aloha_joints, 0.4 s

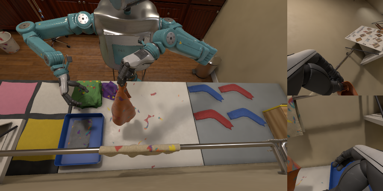R joints 67 79 -57 130 61 -42 96, 494 -222 288, 23 73 -64, 95 -30 0, 60, tips 15 9 124, 21 84 125, 4 85 125. L joints 108 33 -65 106 63 -51 41, 537 -8 508, 46 -45 -76, -54 54 -65, 0, tips 13 -37 125, 21 -49 125, 6 -49 126. Torso joints 300. Base. Camera 790 31 905, -45 9 -89, 3 100 9
[1.883, 0.576, -1.138, 1.851, 1.101, -0.897, 0.710, 0.00, 0.013, -0.037, 0.125, 0.021, -0.049, 0.125, 0.006, -0.049, 0.126, 1.174, 1.387, -0.986, 2.274, 1.059, -0.735, 1.670, 0.62, 0.015, 0.009, 0.124, 0.021, 0.084, 0.125, 0.004, 0.085, 0.125, 0.300, 0.000, 0.000, 0.000]

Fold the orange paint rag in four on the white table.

[1.884, 0.572, -1.139, 1.849, 1.098, -0.898, 0.711, 0.00, 0.019, -0.074, 0.106, 0.018, -0.025, 0.113, 0.005, -0.036, 0.119, 1.172, 1.390, -0.987, 2.272, 1.063, -0.730, 1.666, 0.63, 0.015, 0.009, 0.124, 0.021, 0.084, 0.125, 0.004, 0.085, 0.125, 0.300, -0.006, 0.109, 0.002]
